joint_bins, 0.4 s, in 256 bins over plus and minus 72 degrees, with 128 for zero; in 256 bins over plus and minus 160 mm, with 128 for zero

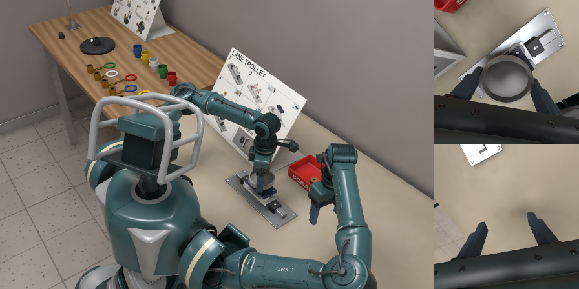R joints 149 62 -124 110 -59 100 151, 367 -305 149, -1 0 -100, 95 -30 -1, 70. L joints 109 5 -88 88 109 -95 27, 394 -58 89, 0 0 -100, -84 -54 0, 80. Torso joints 247. Base. Camera -360 -650 1029, 52 55 -65, 73 -69 0

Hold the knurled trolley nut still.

128 128 128 128 128 128 128 162 128 128 128 128 128 128 128 219 129 128 128 128
